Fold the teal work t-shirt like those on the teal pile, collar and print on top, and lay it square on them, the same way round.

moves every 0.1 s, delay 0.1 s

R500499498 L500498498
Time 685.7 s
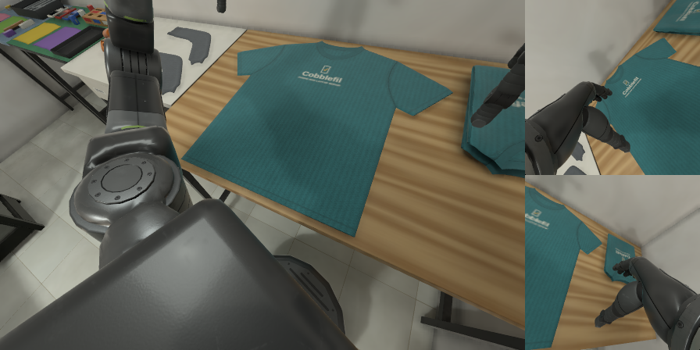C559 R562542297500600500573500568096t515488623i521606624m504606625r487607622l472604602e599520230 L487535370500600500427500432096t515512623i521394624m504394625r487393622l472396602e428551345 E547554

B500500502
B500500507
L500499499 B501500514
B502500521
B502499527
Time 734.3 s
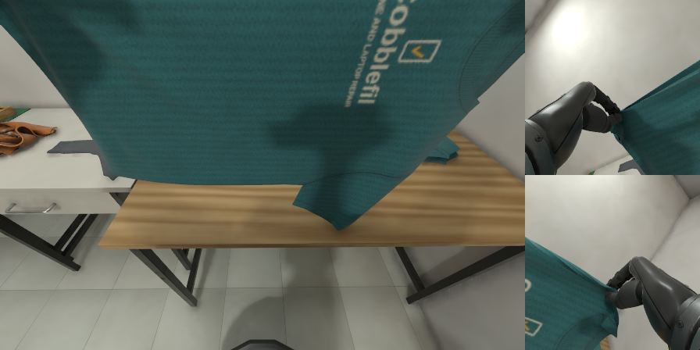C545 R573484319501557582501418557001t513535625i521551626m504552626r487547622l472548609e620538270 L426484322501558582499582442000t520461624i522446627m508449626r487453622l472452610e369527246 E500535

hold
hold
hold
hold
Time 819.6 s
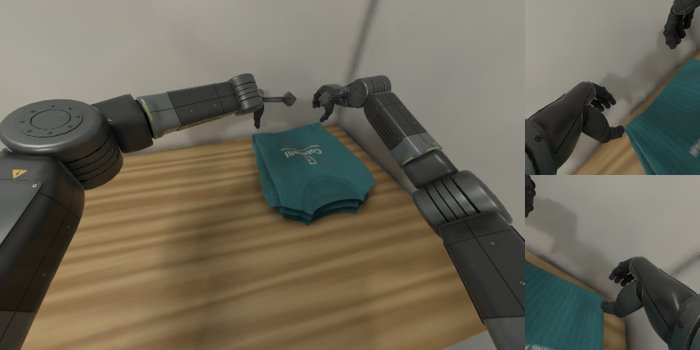C545 R551581411490591540477459588046t515516625i521577625m504578626r487578622l473580609e582567298 L496579397503593537493537407046t515484624i521423625m504423625r487422621l473420610e435539303 E500535

R507481480499500500500 L490484473497500500500e479486493
R507484480498500499500 L490486473496500500500
R507485481497500499500 L491487473494500500500
R507486480495500499500 L491489473493500501500
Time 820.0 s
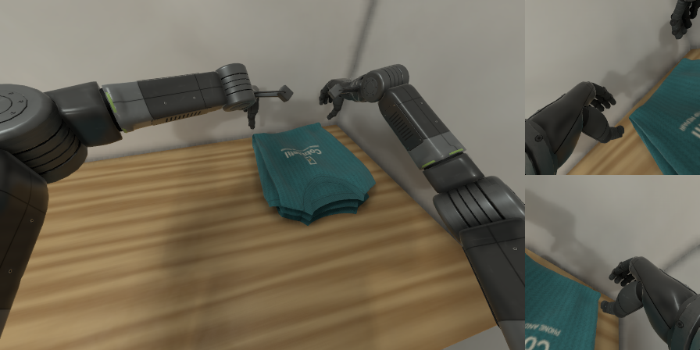C545 R554574403491592538477461589046t515516625i521577625m504578626r487578622l473580609e589567295 L493573386503594533493533406046t515484624i521423625m504423625r487422621l473420610e425534301 E500535

R508488479494500499500 L490491473492501501500
R509489479494499498500 L490492473492501500500
R508492480495499498500 L491493475493500500500
R506493483496500499500 L493495478495500501500e491491494
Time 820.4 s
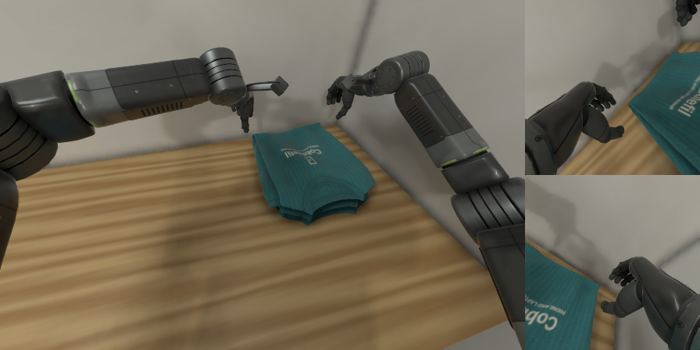C545 R558570395492595531476468592046t515516625i521577625m504578626r487578622l473580609e594565292 L489570376503597523492523403046t515484624i521423625m504423625r487422621l473420610e418530298 E500535

R505495486497500499500 L495497482496500501500
R504496490497500499500 L495498487497500500500
R502497494 L497498493
L498498497499500500500
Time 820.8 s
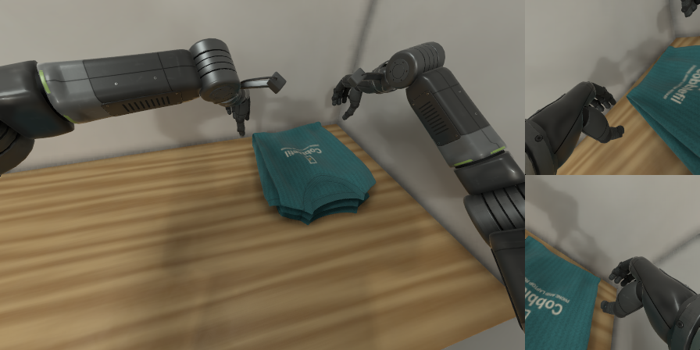C545 R560569390494596527476472593046t515516625i521577625m504578626r487578622l473580609e598564291 L487569369502598519492519402046t515484624i521423625m504423625r487422621l473420610e415527296 E500535

hold
L500499499
hold
hold
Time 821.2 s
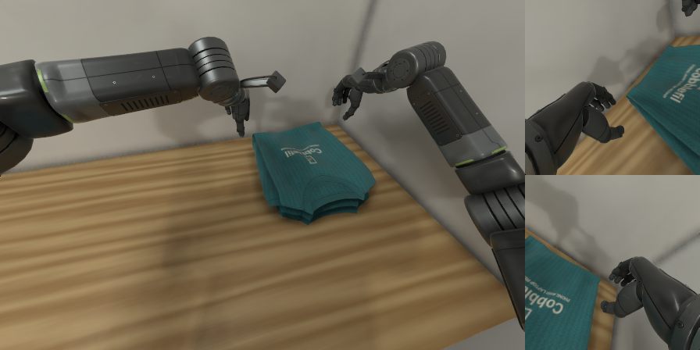C545 R560569390494596527476473593046t515516625i521577625m504578626r487578622l473580609e598564290 L487569369502598518492518402046t515484624i521423625m504423625r487422621l473420610e415527295 E500535

hold
R498498499
hold
L499499500
hold
L499499499
